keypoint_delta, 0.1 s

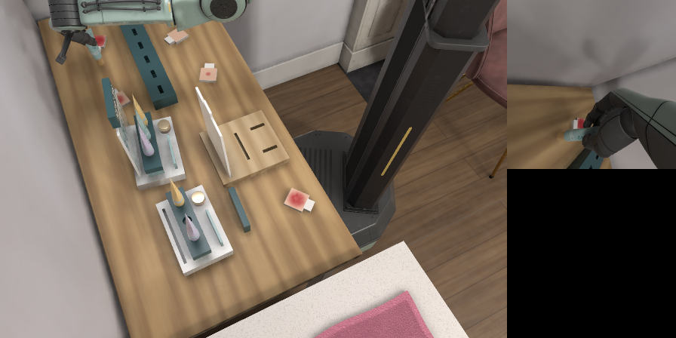R -465 809 864, 23 89 40, -84 -3 55, 7, tips 20 42 148, 31 69 150, 8 68 149, -13 51 68. Base. Camera 934, 0 88 48, 100 0 0

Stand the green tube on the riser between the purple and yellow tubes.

R507473489483501510493501498t501510497i499495498m500496498r500501499 B500500500
